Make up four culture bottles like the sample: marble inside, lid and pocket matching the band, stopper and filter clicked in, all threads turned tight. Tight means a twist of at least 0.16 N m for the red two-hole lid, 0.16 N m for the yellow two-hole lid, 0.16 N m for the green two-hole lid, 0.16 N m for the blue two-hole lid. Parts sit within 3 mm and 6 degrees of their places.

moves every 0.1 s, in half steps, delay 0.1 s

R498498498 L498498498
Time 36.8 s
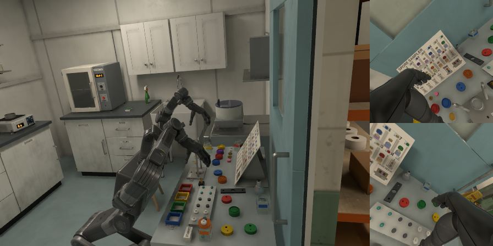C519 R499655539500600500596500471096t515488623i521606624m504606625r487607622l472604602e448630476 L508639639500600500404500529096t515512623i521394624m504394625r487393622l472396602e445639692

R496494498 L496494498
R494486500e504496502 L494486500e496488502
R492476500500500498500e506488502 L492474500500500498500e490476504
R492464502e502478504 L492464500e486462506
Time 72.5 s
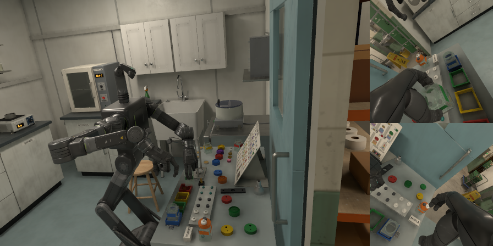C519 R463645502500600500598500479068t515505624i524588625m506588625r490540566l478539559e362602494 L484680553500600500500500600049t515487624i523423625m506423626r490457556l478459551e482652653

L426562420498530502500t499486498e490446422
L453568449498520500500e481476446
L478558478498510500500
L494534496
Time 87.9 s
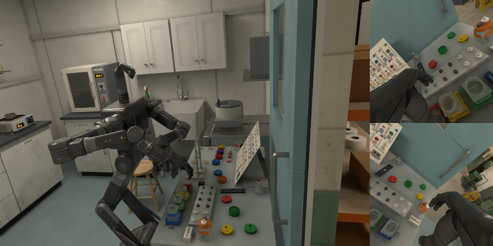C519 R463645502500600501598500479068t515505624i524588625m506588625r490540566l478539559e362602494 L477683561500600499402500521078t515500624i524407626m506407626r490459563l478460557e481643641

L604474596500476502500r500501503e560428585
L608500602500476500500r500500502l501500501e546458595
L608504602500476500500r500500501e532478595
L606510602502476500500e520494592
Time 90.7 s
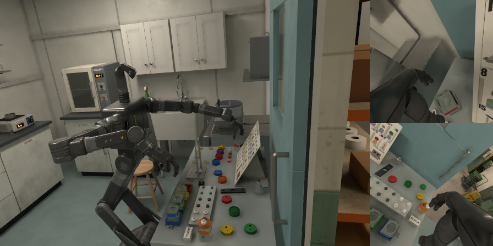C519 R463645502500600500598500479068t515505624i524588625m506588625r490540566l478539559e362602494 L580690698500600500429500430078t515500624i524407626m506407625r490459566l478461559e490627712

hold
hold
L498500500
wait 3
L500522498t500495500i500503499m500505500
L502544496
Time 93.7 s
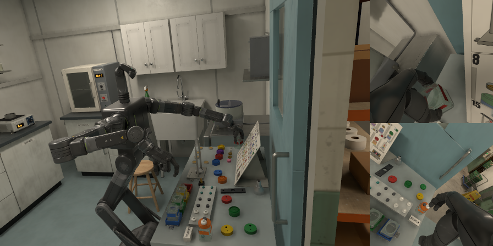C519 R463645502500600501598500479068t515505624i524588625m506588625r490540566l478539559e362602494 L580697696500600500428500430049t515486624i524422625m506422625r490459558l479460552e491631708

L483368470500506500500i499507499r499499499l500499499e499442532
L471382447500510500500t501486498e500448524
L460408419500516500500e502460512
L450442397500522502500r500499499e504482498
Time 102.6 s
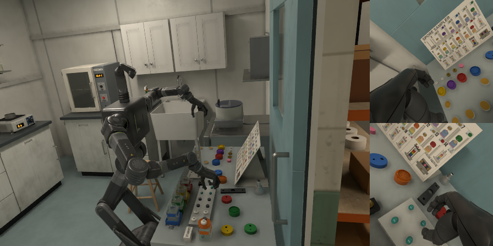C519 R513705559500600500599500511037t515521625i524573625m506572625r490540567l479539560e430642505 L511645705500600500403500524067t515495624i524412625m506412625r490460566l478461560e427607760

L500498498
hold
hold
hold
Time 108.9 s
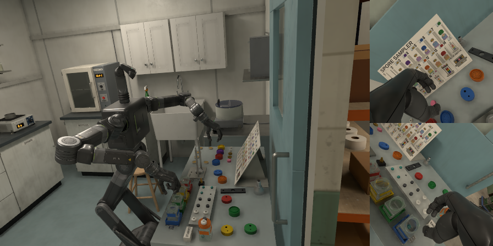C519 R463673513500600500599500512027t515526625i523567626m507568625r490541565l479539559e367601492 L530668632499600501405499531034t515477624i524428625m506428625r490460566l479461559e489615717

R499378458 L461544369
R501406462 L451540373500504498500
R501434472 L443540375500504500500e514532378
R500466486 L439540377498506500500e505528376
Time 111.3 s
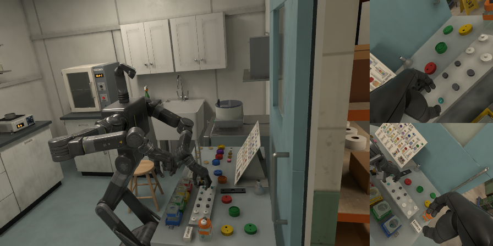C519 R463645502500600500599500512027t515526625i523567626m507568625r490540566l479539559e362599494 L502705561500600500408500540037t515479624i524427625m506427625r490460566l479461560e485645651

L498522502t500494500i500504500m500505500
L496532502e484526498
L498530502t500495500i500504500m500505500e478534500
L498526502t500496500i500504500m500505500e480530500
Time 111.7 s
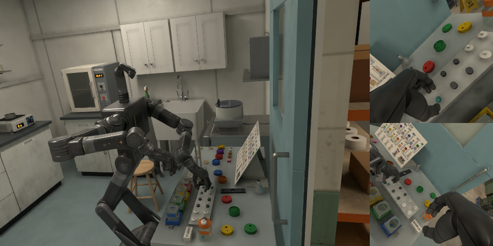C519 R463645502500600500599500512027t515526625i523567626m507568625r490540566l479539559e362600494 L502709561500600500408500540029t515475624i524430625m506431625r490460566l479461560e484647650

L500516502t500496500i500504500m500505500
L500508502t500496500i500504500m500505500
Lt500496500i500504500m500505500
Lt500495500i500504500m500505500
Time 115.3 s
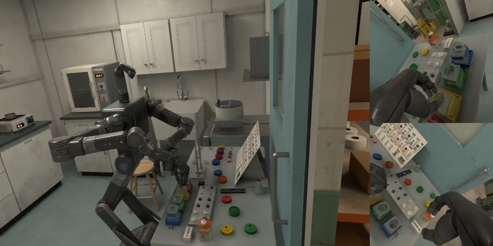C519 R464645503500600500599500513037t515521625i523572626m507572625r490540566l479539559e363600493 L473694558500600500440500580016t515470625i524439625m506438626r490459560l479460554e486645653

R560552579500484500500 L500448502m500497499r500500503l500500502
R572566593500480500500 L502410506l500500502e520454492
R576568598500480500500 L506382516r500500502e528432497
R576570602500480500500 L511368536e536416513
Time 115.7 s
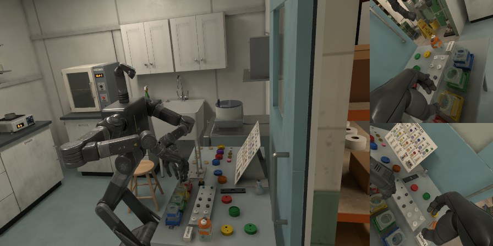C519 R475655517500600500597500523037t515521625i523572626m507572625r490540566l479539559e377607489 L473685558500600500440500580026t515474625i524433625m506432625r490459564l478460557e488641653

R576566602500480498500 L515372558r500500502l500501501e535422533
R574568602500478498500 L520392586r500501501e535440565
R574568602498478500500 L526418611
R574568600498480500500e609560534 L533448631l501500501
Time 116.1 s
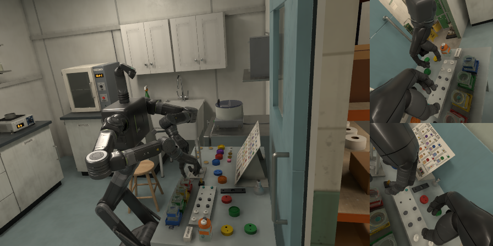C519 R490669537500600501593500537037t515521625i523572626m507573625r490540566l479539559e400621489 L476660568500600499440501580027t515474625i524433625m506432625r490459566l478461559e496626660

R574568600500480498500e605556544 L535468639l501500501
R574568600500480498500e599554552 L535480643
R570572595500480498500e593556560 L533482643
R566580587500482498500e583554566 L535482645
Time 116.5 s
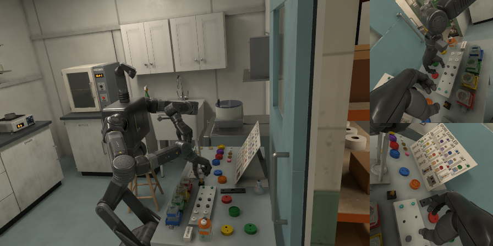C519 R505684556499600500587501550037t515521625i523572626m507573625r490540566l479539559e422633498 L483652594500600499440501580027t515474625i524433625m506432625r490460566l479461560e498623686

R555586573500484498500e565550563 L535482643
R535578549500490498500 L535482643
R516562524500494498500 L533482643
R504534506 L533480641
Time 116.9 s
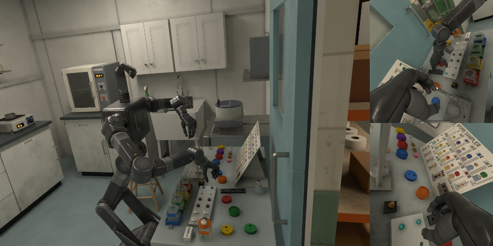C519 R517700572499600500581501559037t515521625i523572626m507573625r490540566l479539559e436643510 L491649623500600499440501580027t515474625i524433625m506432625r490460566l479461560e488620719

L533480639
L535478639
L535480641
L537480641
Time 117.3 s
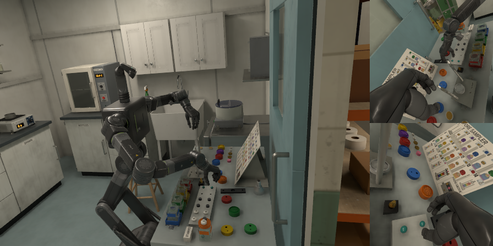C519 R517705573500600500580500560037t515521625i523572626m507573625r490540566l479539559e436645512 L497645651500600499440500580027t515474625i524433625m506432625r490460566l479461560e465615745

L537480641
L535480639
L535480639
L533490633
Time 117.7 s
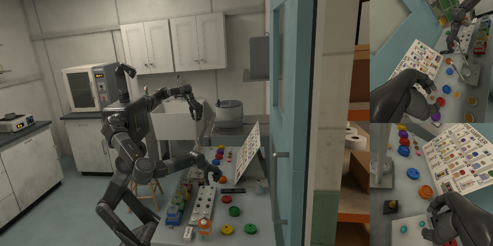C519 R517705573500600500580500560037t515521625i523572626m507573625r490540566l479539559e436645512 L505641679500600499440500580027t515474625i524433625m506432625r490460566l479461560e441606757

L531502625e452488511
L522520588
L513530552
L504526520
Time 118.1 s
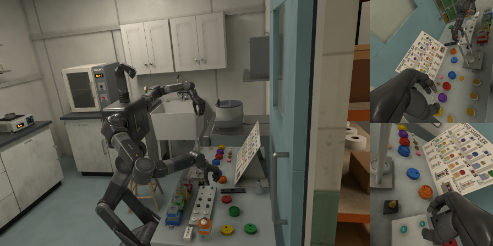C519 R517705573500600500580500560037t515521625i523572626m507573625r490540566l479539559e436645512 L511641704500600499440501580027t515474625i524433625m506432625r490460566l479461560e430603759

hold
hold
hold
hold
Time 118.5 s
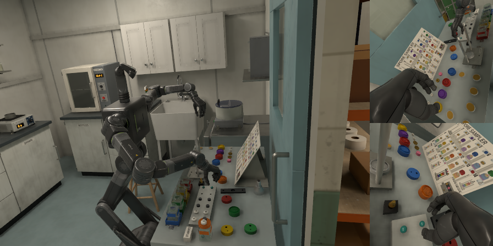C519 R517705573500600500580500560037t515521625i523572626m507573625r490540566l479539559e436645512 L512645707500600499440500580027t515474625i524433625m506432625r490460566l479461560e429603759

hold
hold
R500500496 L498498494
L498498492
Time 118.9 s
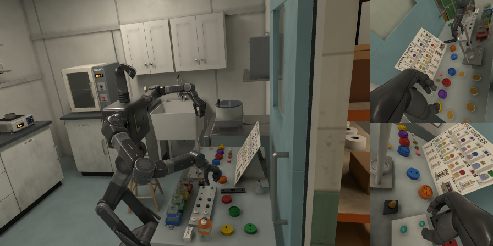C519 R517705573500600500580500560037t515521625i523572626m507573625r490540566l479539559e436645512 L512645707500600500440500580027t515474625i524433625m506432625r490460566l479461560e429603759

hold
R498498498
hold
hold
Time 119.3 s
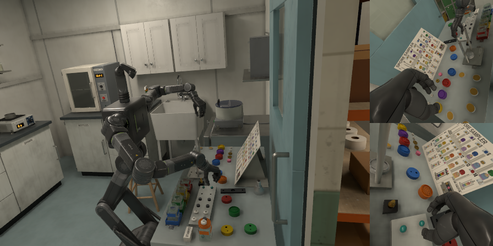C519 R517705572500600500580500560037t515521625i523572626m507573625r490540566l479539559e436645512 L512645706500600500440500580027t515474625i524433625m506432625r490460566l479461560e430603759

hold
hold
hold
hold
R498510500t500505500i500498500m500498500
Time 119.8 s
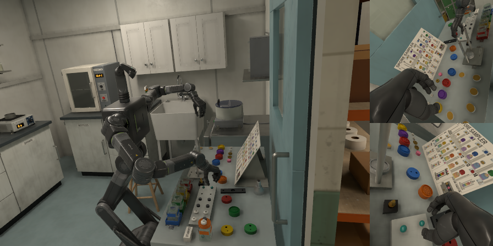C519 R517705572500600500580500560037t515521625i523572626m507573625r490540566l479539559e436645512 L512645706500600500440500580027t515474625i524433625m506432625r490460566l479461560e430603759

R496522500t500508500i500494500m500495500
R496532500
R498532500t500507500i500494500m500495500
R498526498t500506500i500494500m500495500
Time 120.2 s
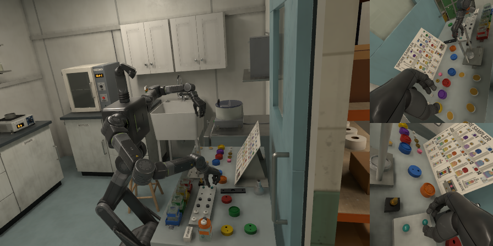C519 R517709572500600500580500560025t515528625i523567626m507568625r490540566l479539559e436647512 L512645706500600500440500580027t515474625i524433625m506432625r490460566l479461560e430603759

R498518498t500505500i500494500m500495500
Rt500506500i500494500m500495500
Rt500501500i500494500m500495500
Rt500501499i500494500m500495500
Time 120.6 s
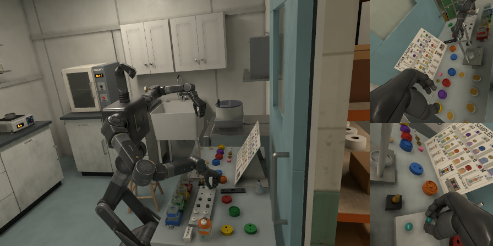C519 R517712572500600500580500560013t515533625i523560626m507562625r490540566l479539559e436649513 L511645706500600500440500580027t515474625i524433625m506432625r490460566l479461560e430603759

Ri500494500m500495500
Ri500499499m500494499
R498502498t500503499i500497499m500499499
Rt501508498i499496499m499499499r500500499
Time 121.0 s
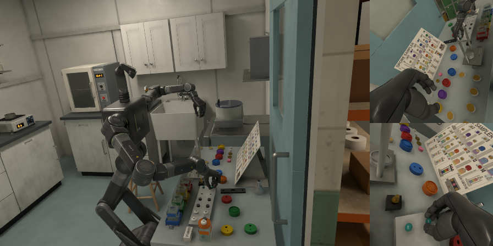C519 R517712573500600500580500560010t515531625i524556626m507557626r490540566l479539559e436649514 L512645706500600500440500580027t515474625i524433625m506432625r490460566l479461560e430603759

Rt501512497i499494498m499497498r500500497l500500498
Rt501514496i499493498m499495498l501500497
R498500498t501510497i499494498r500500497
R498494498t501508498i499496499m500496499r500500497l501501497
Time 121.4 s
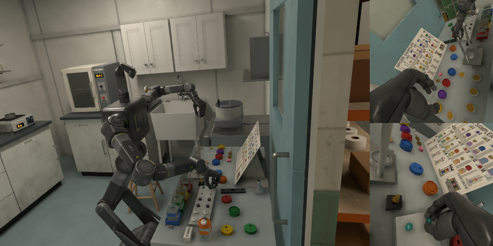C519 R517712573500600500580500560008t515534624i524555626m506558625r490540563l479539557e435649514 L511645706500600500440500580027t515474625i524433625m506432625r490460566l479461560e430603759

R500484498t501507498r500500497
R500468498t501505499i499497499m500497499r500500497l500500498
R490446492r500501498l500501498
R474420479m500498499
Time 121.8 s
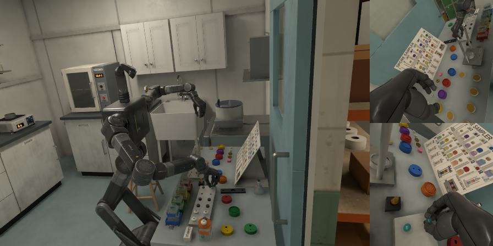C519 R517709572500600500580500560008t515533624i524555626m506558626r490540560l479540555e435648513 L512645706500600500440500580027t515474625i524433625m506432625r490460566l479461560e430603759

R449412461t501505499l500501500
R421426442r500500501l500500501e431448433
R401450428
R392470422
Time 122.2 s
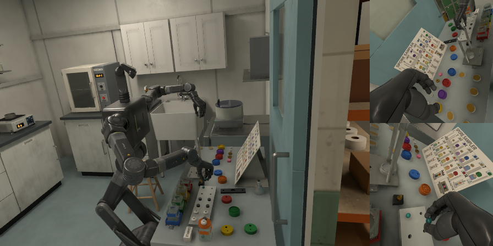C519 R505693564501600500580500559009t515533625i524555626m506558626r490541560l479541554e427640503 L512645706500600500440500580027t515474625i524433625m506432625r490460566l479461560e430603759

R390480420 L498496498
R390482418
R394488422
R396496424
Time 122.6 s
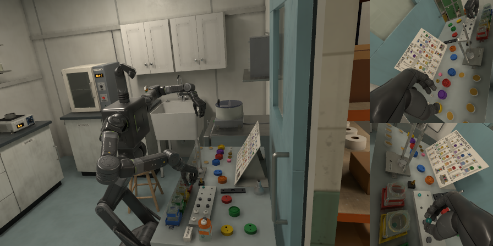C519 R484689548501600500580499560009t515533625i524555626m506558626r490541560l478541554e404629491 L511645706500600500440500580027t515474625i524433625m506432625r490460566l479461560e430603759

R415510438
R445524459
R474528479
R492518490500500502500
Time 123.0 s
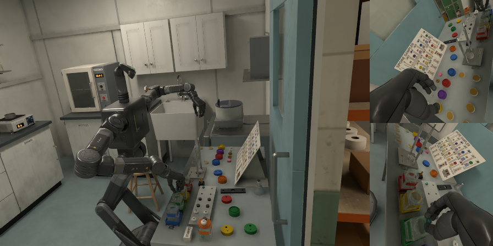C519 R469692538501600500580499560009t515533625i524555626m506558626r490541560l478541554e386618489 L511645706500600500440500580027t515474625i524433625m506432625r490460566l479461560e430603759

hold
hold
hold
hold
hold
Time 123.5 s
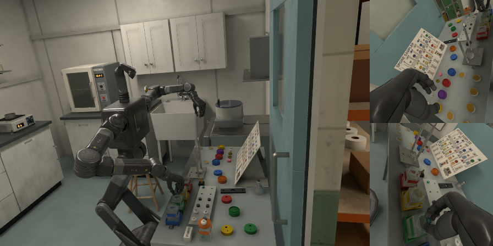C519 R468693537500600500580500560009t515533625i524555626m506558626r490541560l478541554e385618489 L511645706500600500440500580027t515474625i524433625m506432625r490460566l479461560e430603759

R502500500
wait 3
R502502498t500503499i500499499m500499499
R502504498t500501500i500499500m500499500
Rt500499500i500501500m500501500
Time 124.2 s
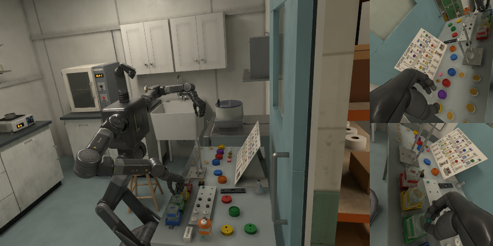C519 R468693537500600500580500560009t515533625i524555626m506558625r490541560l478541554e385618489 L511645706500600500440500580027t515474625i524433625m506432625r490460566l479461560e430603759

R500502500t500498500i500502500m500502500
R500500500t500497500i500503500m500503500
Rt500497500i500503500m500503500
Rt500493500i499511500m500508500r500500502l500500502
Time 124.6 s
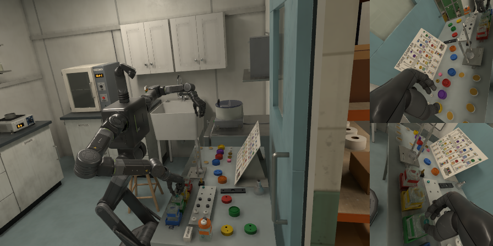C519 R468694537500600500580500560014t515530625i524558626m506561626r490541560l478541554e386618489 L511645706500600500440500580027t515474625i524433625m506432625r490460566l479461560e430603759

R500496498t500489500i499515500m500512500r500499504l500498503
R500484498t500492500r500499504
R504470502t500496500l501499503
R518468516502496500500r500500502
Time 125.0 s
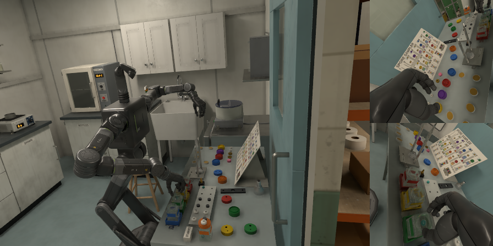C519 R468692537500600500580500560036t514521625i523572626m506572626r491540564l478539557e385618489 L511645706500600500440500580027t515474625i524433625m506432625r490460566l479461560e430603759

R535476535502490500500
R561490559500484500500l500500501
R578502578500480500500e604560514
R588508590500476500500
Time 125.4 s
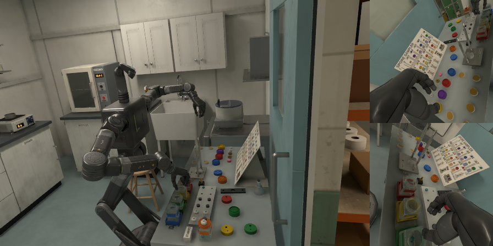C519 R476688545500600500576500566037t514521625i523573626m506573626r491540565l479539559e392622489 L511645706500600500440500580027t515474625i524433625m506432625r490460566l479461560e430603759

R590508592500476500500
R590514594500476500500
R586522590500476500500
R576544580500478498500
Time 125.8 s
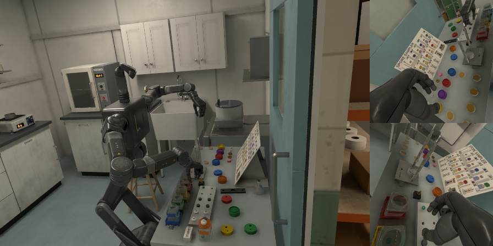C519 R494691564499600500564500577037t514521625i523573626m506573626r491540566l479539559e416634496 L511645706500600500440500580027t515474625i524433625m506432625r490460566l479461560e430603759

R559562561500484498500
R535566537500490498500
R516552514
R502532502
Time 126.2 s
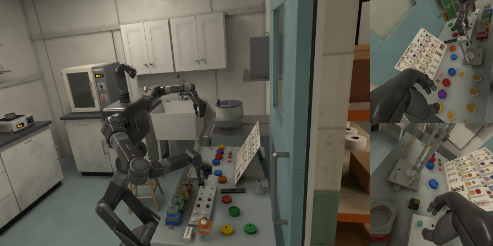C519 R505702575499600500555500584037t514521625i523573626m506573626r491540566l479539559e432643507 L512645706500600500440500580027t515474625i524433625m506432625r490460566l479461560e430603759

hold
hold
hold
hold
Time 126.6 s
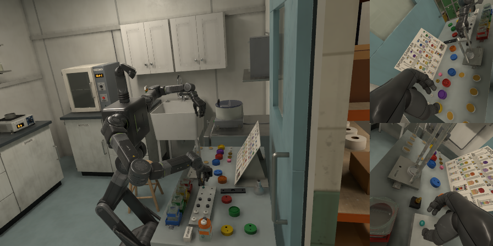C519 R505705575500600500555500583037t514521625i523573626m506573626r491540566l479539559e432645509 L511645706500600500440500580027t515474625i524433625m506432625r490460566l479461560e430603759

hold
hold
R496498496
hold
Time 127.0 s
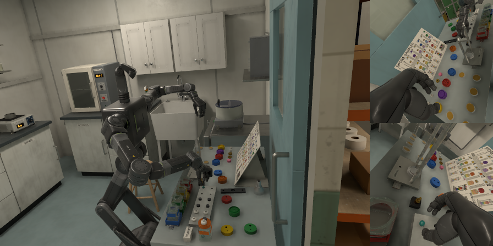C519 R505705575500600500555500583037t514521625i523573626m506573626r491540566l479539559e432645508 L511645706500600500440500580027t515474625i524433625m506432625r490460566l479461560e430603759

hold
hold
hold
hold
